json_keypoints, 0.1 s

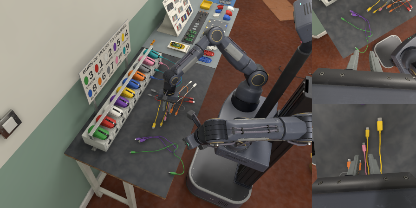R 473 105 77, -4 22 -98, 98 18 0, 22. L 266 405 345, 33 -24 -91, -57 -82 0, 26. Base. Camera 223 894 1187, 23 -57 -79, -92 -40 2
{"right": {"points": [477.6, 78.9, 193.8, 451.7, 100.9, 76.7, 493.5, 108.6, 76.7]}, "left": {"points": [226.5, 433.3, 454.1, 253.4, 386.0, 344.7, 279.6, 423.3, 344.5]}, "base": [0.0, 0.0, 0.000]}

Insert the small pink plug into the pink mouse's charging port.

{"right": {"points": [477.5, 81.2, 185.7, 452.1, 103.7, 68.7, 493.9, 111.3, 68.8]}, "left": {"points": [226.4, 433.1, 454.2, 253.3, 385.9, 344.8, 279.5, 423.1, 344.6]}, "base": [0.1, 0.0, 0.000]}
